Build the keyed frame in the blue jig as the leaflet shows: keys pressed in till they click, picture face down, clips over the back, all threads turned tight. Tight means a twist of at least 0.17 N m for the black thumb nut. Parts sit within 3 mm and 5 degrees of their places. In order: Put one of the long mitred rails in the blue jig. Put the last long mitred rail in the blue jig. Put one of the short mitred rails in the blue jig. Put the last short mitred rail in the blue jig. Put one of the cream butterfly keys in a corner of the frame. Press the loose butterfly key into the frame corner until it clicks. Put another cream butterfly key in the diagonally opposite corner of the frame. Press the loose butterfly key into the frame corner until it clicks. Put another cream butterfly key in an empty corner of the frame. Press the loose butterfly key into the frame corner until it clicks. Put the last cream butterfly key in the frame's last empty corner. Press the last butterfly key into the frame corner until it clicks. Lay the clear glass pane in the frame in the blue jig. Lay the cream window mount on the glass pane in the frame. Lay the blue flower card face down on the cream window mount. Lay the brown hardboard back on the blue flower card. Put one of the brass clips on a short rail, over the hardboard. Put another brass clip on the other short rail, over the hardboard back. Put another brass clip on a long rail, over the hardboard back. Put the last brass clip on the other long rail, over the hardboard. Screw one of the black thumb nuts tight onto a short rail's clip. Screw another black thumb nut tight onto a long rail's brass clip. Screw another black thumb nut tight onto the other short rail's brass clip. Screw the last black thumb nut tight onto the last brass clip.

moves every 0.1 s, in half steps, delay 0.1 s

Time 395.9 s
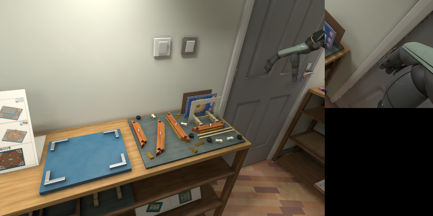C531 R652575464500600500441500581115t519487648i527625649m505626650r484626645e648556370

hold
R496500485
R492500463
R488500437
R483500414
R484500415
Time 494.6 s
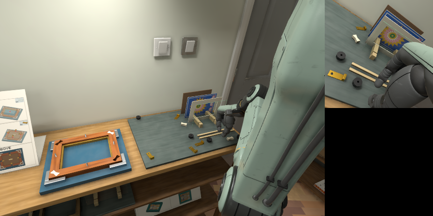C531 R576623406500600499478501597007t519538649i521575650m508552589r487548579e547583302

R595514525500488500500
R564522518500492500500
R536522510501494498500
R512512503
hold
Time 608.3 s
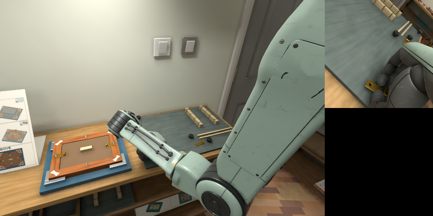C531 R497643384500600500583500555002t522539629i525569631m508552583r487548574e538582307

R500470500
Rm500500496r500501497
hold
R502500501m500501497r500501497
hold
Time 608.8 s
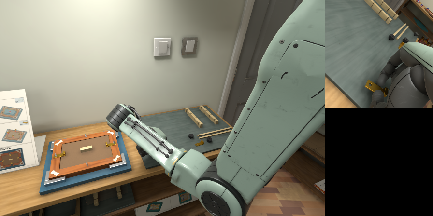C531 R497639384500600500584500555002t522539629i525569631m508552578r487550570e538582307

R496498500500494500500
R486498496500480500500m500501499r500502499
R475496494500464500500
R467494492500454500500
R463494491502448501500
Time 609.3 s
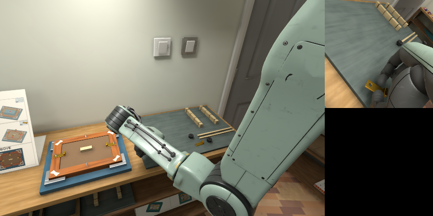C531 R493638383500600500572500570003t522539629i525569631m508554576r487552567e540582305

R462494493502446501500
R461494490500446500500
R461494490500446500500
R463494491501446503500
R462494493501446503500
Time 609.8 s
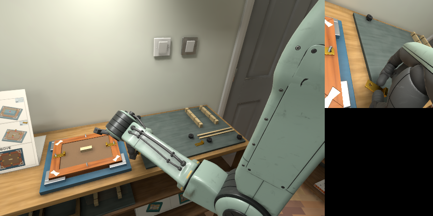C531 R482636381501600500528500596003t522539629i525569631m508554576r487552567e546583300

R462494493499446502500
R463494491499446502500
R463496491501446503500
R463496491501446503500
R462494493499446502500
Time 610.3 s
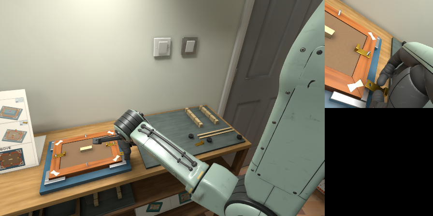C531 R472635379500600500477500597003t522539629i525569631m508554576r487552567e550582297

R462492493499446502500
R462494493499446502500
R460494492499446502500
R460494492499446502500
R462494493499446502500
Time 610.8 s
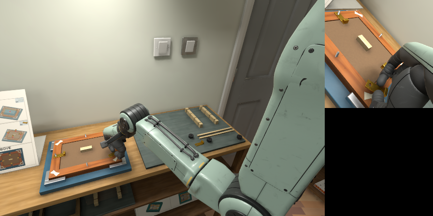C531 R461633376500600500432500573003t522539629i525569631m508554576r487552567e548583298

R462494493499446502500
R462494493499446502500
R462494493499446502500
R462494493497446501500
R463494491497448501500
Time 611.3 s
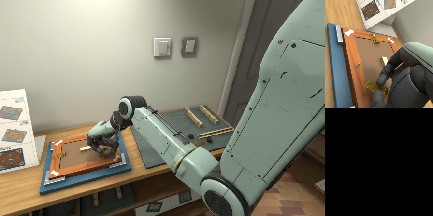C531 R451631374499600500404499530003t522539629i525569631m508554576r487552567e540582306

R461494490498446499500
R460494492500446500500
R458496493499446502500
R456502492497450501500
R459510491498464499500
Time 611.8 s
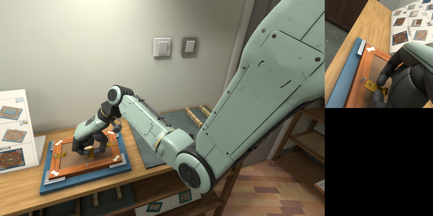C531 R439630372499600500402499479003t522539629i525569631m508554576r487552567e528579319

R467514492498478499500
R484508495500490500500
hold
hold
R502500501499500502500
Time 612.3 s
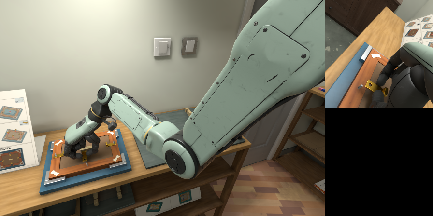C531 R434632371500600499406500465003t522539629i525569631m508554576r487552567e521576326

hold
hold
R505502491
R512504484
R510506487
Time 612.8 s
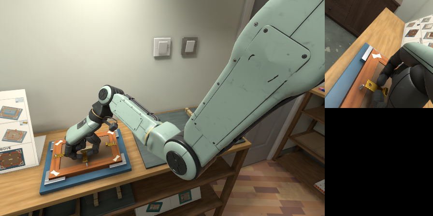C531 R435633369499600499406499465003t522539629i525569631m508554576r487552567e522577324

R506508494
R501510498
R500510500
hold
R500500500
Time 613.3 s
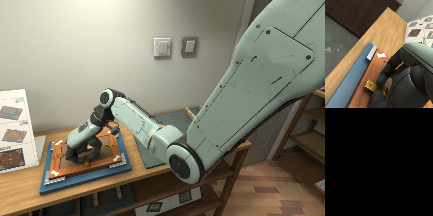C531 R436635368500600499406499465003t522539629i525569631m508554576r487552567e523577323

hold
hold
R500510500
R500520500
R500516500
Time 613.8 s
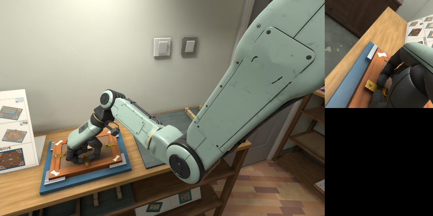C531 R436637368500600499406499465003t522539629i525569631m508554576r487552567e523577324

hold
hold
hold
hold
Rt501503499i500497498
Rt499500500i500499500
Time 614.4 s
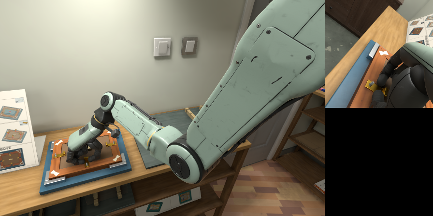C531 R436638368499600499406499465003t522539629i525569631m508554576r487552567e523577324

Rt500499500i500501500
hold
Rt500498500i500502500
Rt500496500i499506500m500499506r500498505
Rt500493501i498509500m500498509r500496508
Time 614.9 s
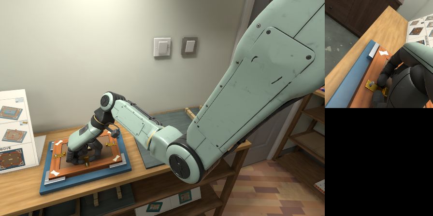C531 R436638368499600499406499465005t522538629i525570631m508554576r487552567e523577324

Rt501496500i499508500m500498509r500497508
Rt500499499m500500507r500499506
Rt500501499m500500505r500500504
R500488500r500500503
R500468500
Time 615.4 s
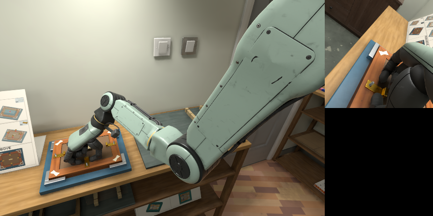C531 R436638368499600499406499465013t522533629i523579631m508552588r487549578e523577324

R500454500
R500452500
R500466500
R500484500
hold
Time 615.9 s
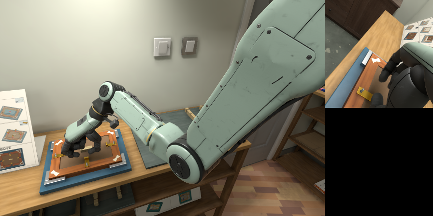C531 R436628368499600499406499465013t522534629i523579631m508552589r487548579e523577324

hold
hold
Rt500499501i499501502
Rt501492510i498510512
Rt501477519i496527519
Rt499465517i497536514
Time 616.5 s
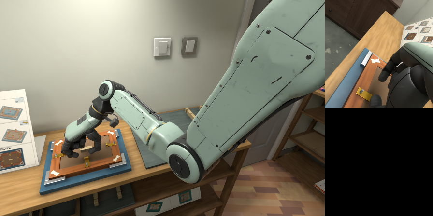C531 R436627368499600499406499465022t523528636i521587640m508552589r487548579e523577324

Rt499469509i499530504
Rt498479501i501514499
Rt498490498i501506498
Rt498494498i500503499
hold
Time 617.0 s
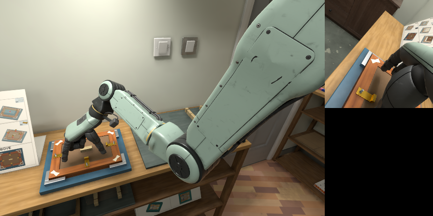C531 R436627368499600499406499465079t520490648i520623649m508552589r487548579e523577324

hold
hold
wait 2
R522500506501504498500t500508502i500491502
R547498515501508498500t500512502i500488502
R577496524501510498500t500514501i500487501
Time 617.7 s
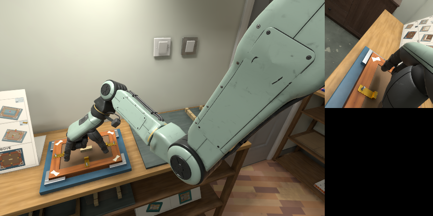C531 R439627369500600499406500467076t520491648i520620650m508552589r487548579e524577323

R600496528499512497500t500511500i500490500
R614496532499516497500t500509500i500490500
R617496534500516496500t500509500i500490500
R619496535501516494500t500510500i500489500
R618496537501516494500t500509500i500490500
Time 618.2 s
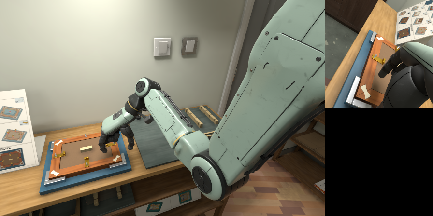C531 R467626378501600500402501479048t520509649i520601650m508552589r487548579e536581316

R619498535500516496500t500509500i500490500
R619498535500516496500t500509500i500489500
R618496537501516494500t500509500i500495500
R619496535501514494500t500509500i500495500
R619496535499514495500t500502499i500495499
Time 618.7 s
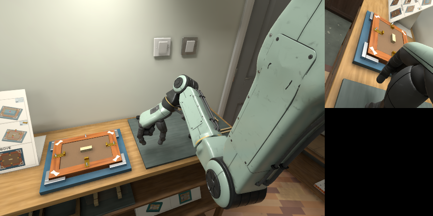C531 R500625388504600500400504495027t520523649i520587650m508552589r487548579e544582312

R618496537499516495500i500498500
R620496538500516493500t500502500i500499500
R621496536500516493500t500504500i500497500
R619494535501516494500t500500501i500499500
R618496537500516496500t499500500
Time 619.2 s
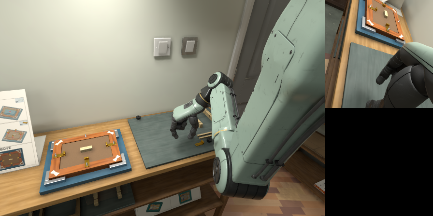C531 R536624398507600499401507511021t520527649i520583650m508552589r487548579e549581317

R614498537499516495500t500501500
R606502534499514495500
R580510526500510496500t500501500
R552514515500506496500
R524510507
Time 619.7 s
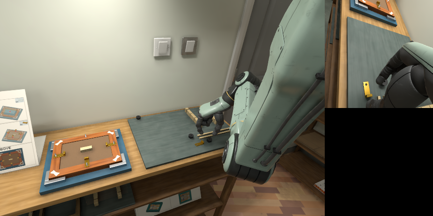C531 R559625405508600498403509522021t519528649i520584650m508552589r487548579e555579325

hold
hold
hold
R484516495
R467530492
